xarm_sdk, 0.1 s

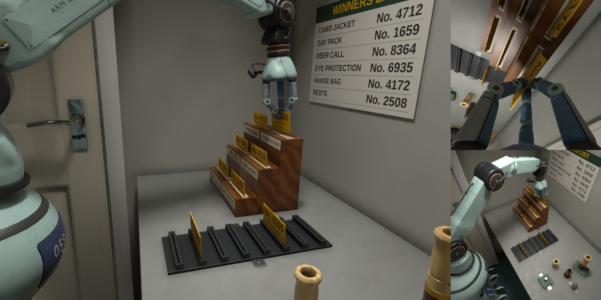R 614 145 255, 9 -3 -99, 100 0 9, 0, tips 0 -8 147, 6 5 146, -6 5 147. Base. Camera 232 -591 364, 28 93 -25, 96 -29 2
arm.set_servo_cartesian([613.6, 144.7, 255.4, 174.6, 1.9, 89.9])
arm.set_gripper_position(0)
arm.move_thumb(0.0, -7.7, 146.6)
arm.move_index(5.7, 4.9, 145.8)
arm.move_middle(-6.4, 4.8, 146.5)
base.move(0.0, 0.0, 0.0)

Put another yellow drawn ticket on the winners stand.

arm.set_servo_cartesian([614.5, 144.2, 250.4, 175.1, 2.3, 89.9])
arm.move_thumb(-1.0, 2.1, 141.6)
arm.move_index(-4.3, -2.6, 139.4)
arm.move_middle(2.8, -2.0, 140.5)
base.move(-0.2, 0.1, 0.0)
